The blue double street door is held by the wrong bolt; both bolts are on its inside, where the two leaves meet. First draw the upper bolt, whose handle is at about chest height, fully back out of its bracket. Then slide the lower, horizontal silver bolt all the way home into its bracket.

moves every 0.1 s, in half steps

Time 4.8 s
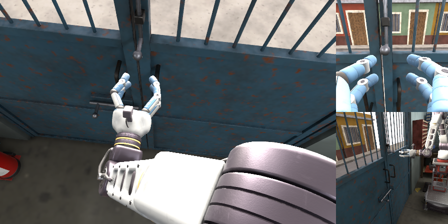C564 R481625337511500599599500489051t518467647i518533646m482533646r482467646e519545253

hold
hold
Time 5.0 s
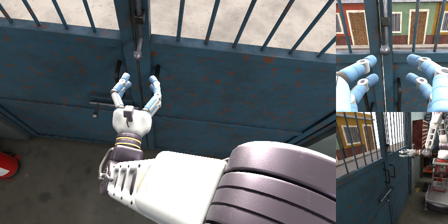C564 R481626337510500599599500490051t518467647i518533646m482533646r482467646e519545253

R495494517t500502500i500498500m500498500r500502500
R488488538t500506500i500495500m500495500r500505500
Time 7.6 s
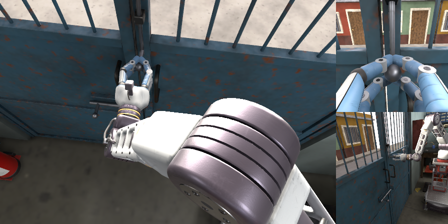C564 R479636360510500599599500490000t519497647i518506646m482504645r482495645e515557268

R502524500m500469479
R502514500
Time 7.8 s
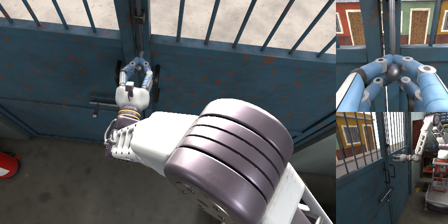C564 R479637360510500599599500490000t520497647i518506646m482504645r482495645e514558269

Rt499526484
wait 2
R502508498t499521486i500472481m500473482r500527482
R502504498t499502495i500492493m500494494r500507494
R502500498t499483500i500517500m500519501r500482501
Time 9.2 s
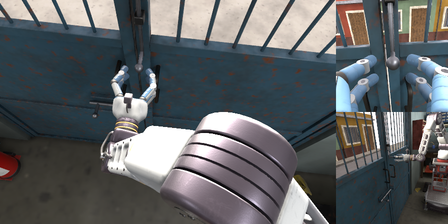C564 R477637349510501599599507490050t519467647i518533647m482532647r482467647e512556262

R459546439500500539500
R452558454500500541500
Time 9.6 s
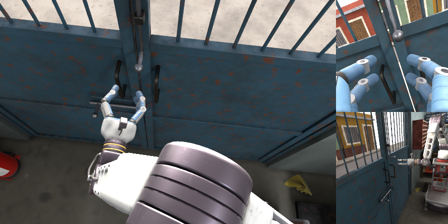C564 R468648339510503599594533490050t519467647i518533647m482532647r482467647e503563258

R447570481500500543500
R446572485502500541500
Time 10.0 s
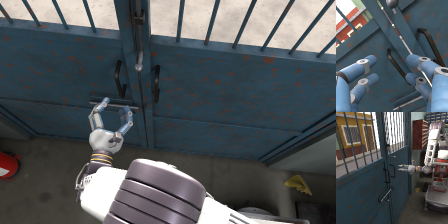C564 R457662336509505599580559490050t519467647i518533647m482532647r482467647e493577257

R448574496500500541500
R445574497500498541500
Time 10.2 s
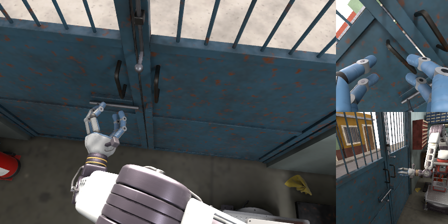C564 R452670335509506599571570490050t519467647i518533647m482532647r482467647e490584257

R445574499500498541500
R447572502500500543500
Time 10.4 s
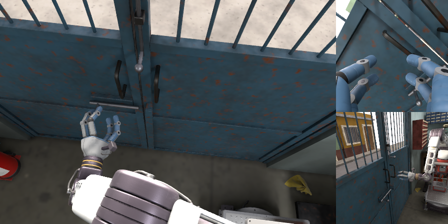C564 R447677335507507600560579490050t519467647i518533647m482532647r482467647e487591256

R447574502500500543500
R448574504500500541500
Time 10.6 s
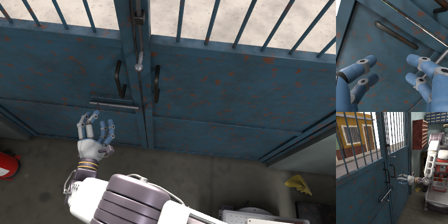C564 R443683335507508599551586490050t519467647i518533647m482532647r482467647e484600256

R446574506500498541500
R445574508502498541500
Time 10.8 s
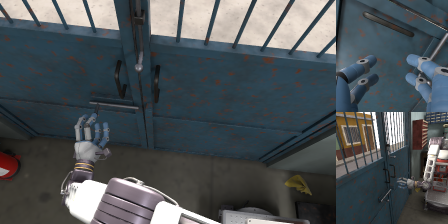C564 R436692336506508599535593490050t519467647i518533647m482532647r482467647e482608256

R447574510502498541500
R448574514500500541500
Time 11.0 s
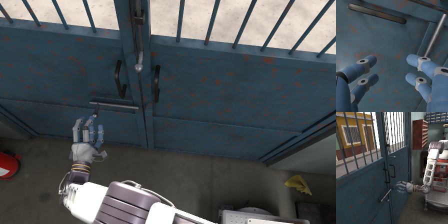C564 R430699337504508600521597491050t519467647i518533647m482532647r482467647e481618256

R452568517500498539500
R462554519500498529500
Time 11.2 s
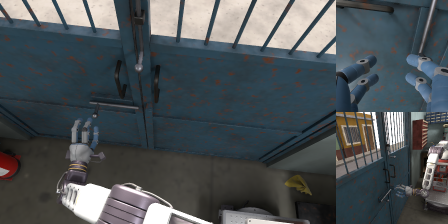C564 R425706339503508600507599491050t519467647i518533647m482532647r482467647e481628256

R474538519501498516500
R487518516
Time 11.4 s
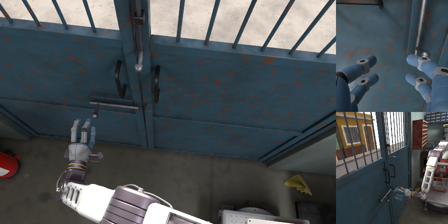C564 R423710340502508600502600492050t519467647i518533647m482532647r482467647e481636257

R495508507500498502500
hold
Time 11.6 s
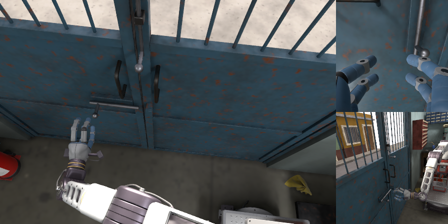C564 R422711342502508600500600492050t519467647i518533647m482532647r482467647e482637257

hold
hold
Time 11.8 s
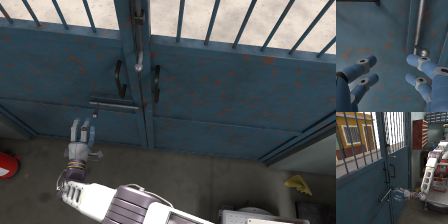C564 R422711341502508600500600492050t519467647i518533647m482532647r482467647e482637257

R500504500
R496516501e487508502
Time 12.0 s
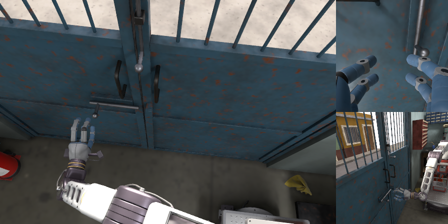C564 R422712342501508600500600492050t519467647i518533647m482532647r482467647e482637257

R494532501e475514505
R494548501e466522507
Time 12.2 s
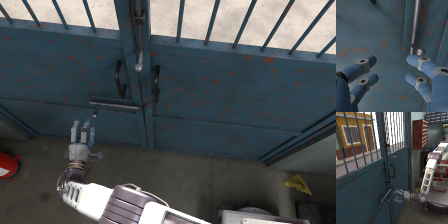C564 R421715342501509600500600491050t519467647i518533647m482532647r482467647e479639258

R500554500e468530508
R500554500e470532508
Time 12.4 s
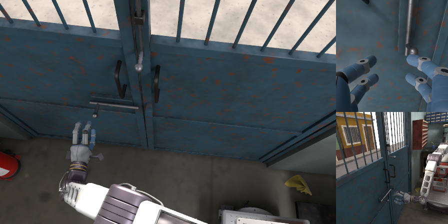C564 R421721342501509600500600491050t519467647i518533647m482532647r482467647e476642259

R502550500e472526507
R502542500e474522507
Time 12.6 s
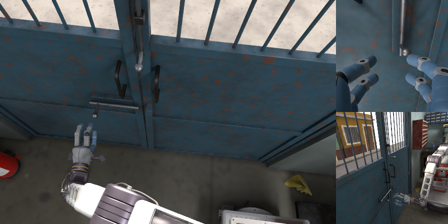C564 R421726342501508600500600492050t519467647i518533647m482532647r482467647e473645259

R502542500e476524507
R502542498e476524506
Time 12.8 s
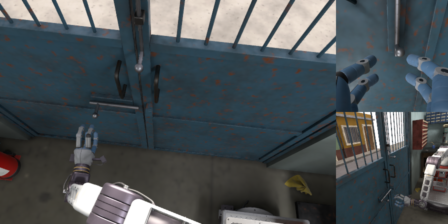C564 R421730342501508600500600492050t519467647i518533647m482532647r482467647e471647260

R504542499e478524506
R504534499e478518506
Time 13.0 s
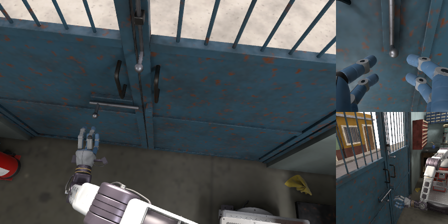C564 R421734341501508600500600492050t519467647i518533647m482532647r482467647e469649261

R506518501e485508505
hold
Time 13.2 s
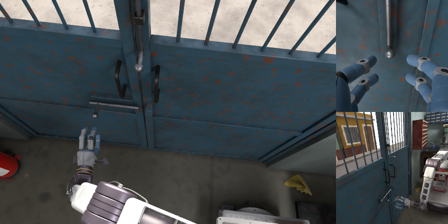C564 R422736341501508600500600492050t519467647i518533647m482532647r482467647e467650261

hold
hold
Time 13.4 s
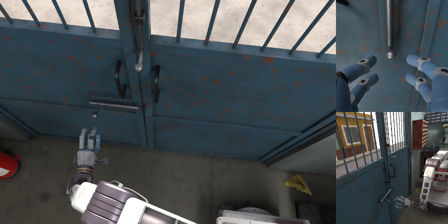C564 R422736342501508600500600492050t519467647i518533647m482532647r482467647e467650262

hold
hold
R499502514t500502500i500497500m500497500r500502500
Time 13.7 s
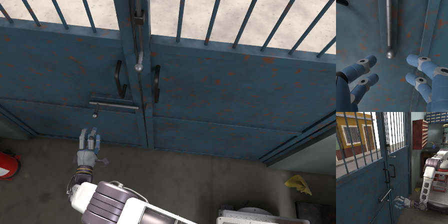C564 R422736342501508600500600492050t519467647i518533647m482532647r482467647e467650262

R498502530t500506500i500494500m500494500r500506500
R498502551t500509500i500491500m500490500r500509500
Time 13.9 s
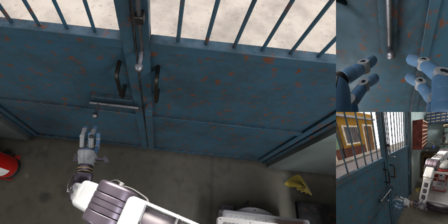C564 R422736343501508600500600492048t519468647i518532647m482531647r482468647e467651263

R496502562t500505500i500495500m500494500r500505500
R496504571t500505500i500495500m500494500r500505500
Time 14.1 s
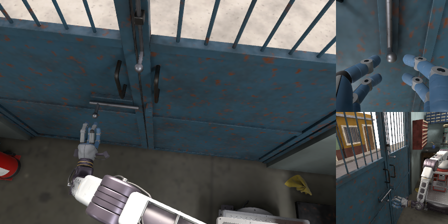C564 R421736350502508600500600492035t519475647i518526647m482525647r482474647e469653266

R499506569498502500500i500496499m500496499r500503499
R499504557t500511497i500485495m500485495r500515495
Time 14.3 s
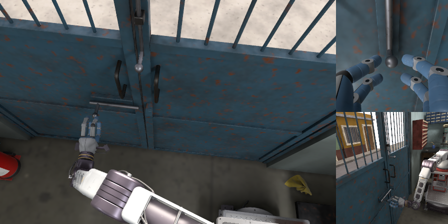C564 R421737356502509600500600491033t519476647i518525647m482523647r482475647e471656270

R500504543t500502500i500498500m500497500r500502500
R500504529t500503500i500498501m500497501r500502501
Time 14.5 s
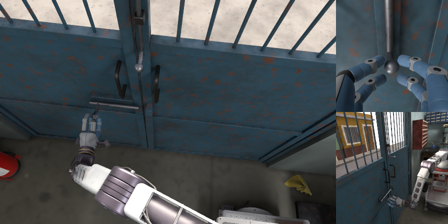C564 R421737362503509600500600491019t519482645i518516644m482515644r482483644e472658272

R500502522t500501501i500500502m500500502r500500502
R500502512t500503501i500497501m500497501
